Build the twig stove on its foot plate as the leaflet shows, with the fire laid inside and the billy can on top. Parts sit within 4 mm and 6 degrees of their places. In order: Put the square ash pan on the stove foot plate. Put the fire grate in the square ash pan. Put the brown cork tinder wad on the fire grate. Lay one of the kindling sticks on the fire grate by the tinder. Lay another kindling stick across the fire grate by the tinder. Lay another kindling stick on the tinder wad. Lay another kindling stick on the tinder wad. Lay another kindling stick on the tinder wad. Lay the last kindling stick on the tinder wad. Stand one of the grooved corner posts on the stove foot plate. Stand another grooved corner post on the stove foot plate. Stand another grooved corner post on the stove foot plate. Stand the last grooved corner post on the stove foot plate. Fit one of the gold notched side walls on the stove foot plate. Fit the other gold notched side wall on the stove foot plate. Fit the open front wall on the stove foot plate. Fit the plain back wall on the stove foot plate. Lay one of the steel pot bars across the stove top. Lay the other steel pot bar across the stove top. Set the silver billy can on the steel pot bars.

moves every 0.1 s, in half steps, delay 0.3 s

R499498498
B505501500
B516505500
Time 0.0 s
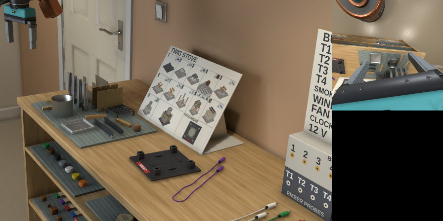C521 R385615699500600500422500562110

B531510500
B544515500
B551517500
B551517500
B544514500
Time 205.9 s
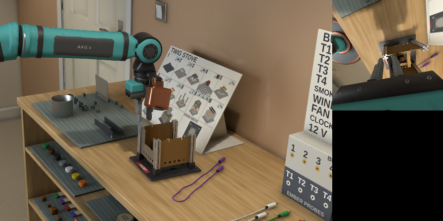C521 R490656651501600500589499546024

R454494633
R452494634502496499500
R452494634
R452496634
R454498633502498501500
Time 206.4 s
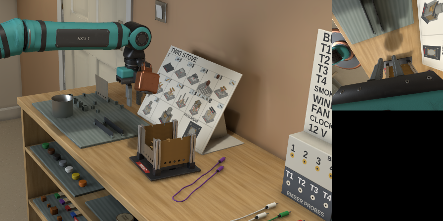C521 R480655678500600499588500547024

R454500633502496501500
R454500633
R452502634
R452502634502496501500
R454502633
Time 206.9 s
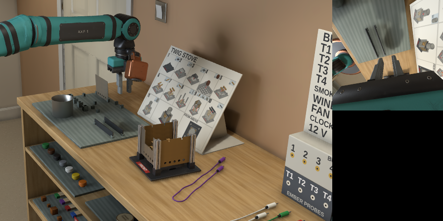C521 R471655707501600499587500549024

R454504633
R454506633500498500500
R454506633500496500500
R454508633
R456510633
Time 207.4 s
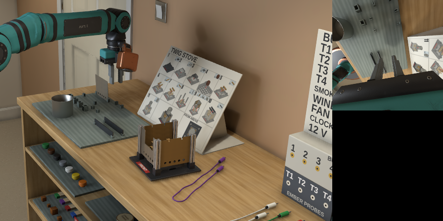C521 R461655735501600500586500551024

R455512631502498501500
R455514631502496501500
R457516624
R459520615
R466522596502498499500
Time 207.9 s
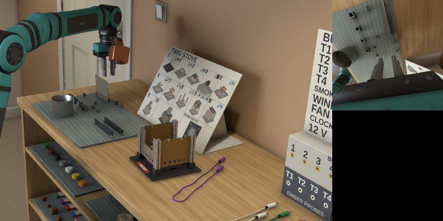C521 R451658763500600499585500553024

R475524573
R484524546
R492522523
R496514507
hold
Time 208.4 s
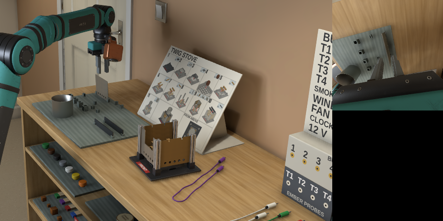C521 R445663782501600500584500554024

hold
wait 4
R503496495
hold
hold
hold
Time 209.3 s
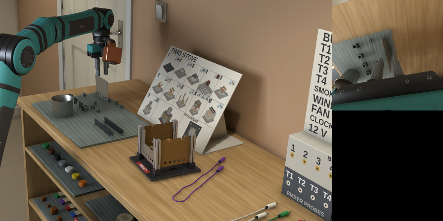C521 R444665784501600500584499554024

R501500498
R501508498
R501520498501500502500
R501530498
R501536498
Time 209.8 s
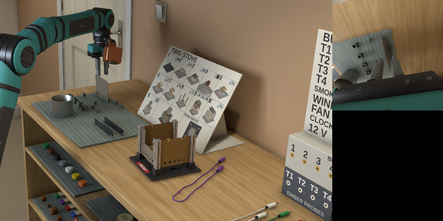C521 R444665783501600500584499554024

R499534498
R499528496
R499520496
R501512498
R501506498
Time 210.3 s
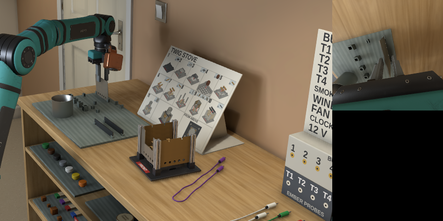C521 R444673783500600500584500554024

hold
hold
R499498498500500500476
R499498498
hold
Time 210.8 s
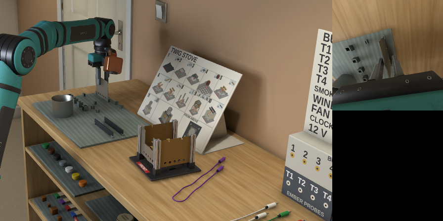C521 R444675783500600500584500554024

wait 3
R499488498
R499480498
R499466496
R502458493
R510454483
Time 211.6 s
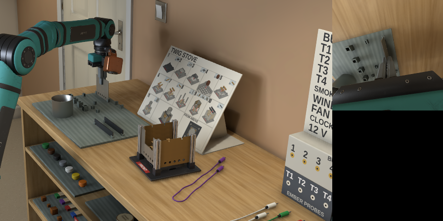C521 R444675784500600500584500554002

R518456466
R532456442
R542454420500502500500
R553454400
R560456392
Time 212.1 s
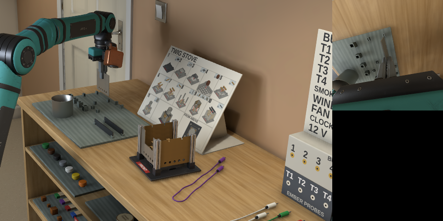C521 R446667781500600500584500554002

R564458385500502500500
R564460385
R563462383499504498500
R563466383
R563468383
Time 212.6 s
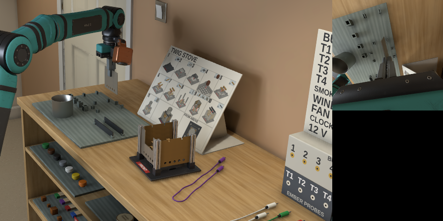C521 R458658760500600500585500553002

R563468383498502501500
R563468383498504501500
R565470381
R565472381
R563470381499502498500
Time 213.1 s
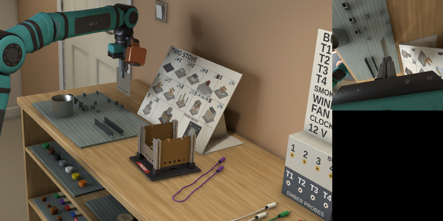C521 R470652738500600500586500552002

R563472383
R563474383499504498500
R563474383
R563476383500504500500
R563476383
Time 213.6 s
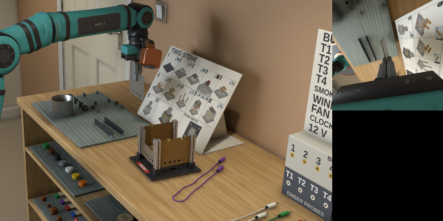C521 R486646711500600500587500550002

R565478382
R565478381498502499500
R565480381498504499500
R563482381
R563484381499504498500
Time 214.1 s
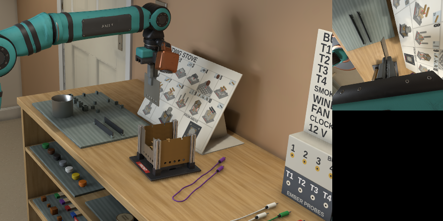C521 R500642686499600501588500548002

R563486383
R564488385
R558494393498502499500
R551500405
R537508430
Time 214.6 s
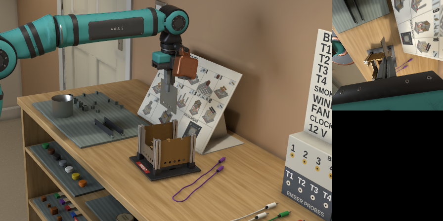C521 R514639662500600501589500546002

R525516454500502500500
R512522476
R503522489
R499514496
hold
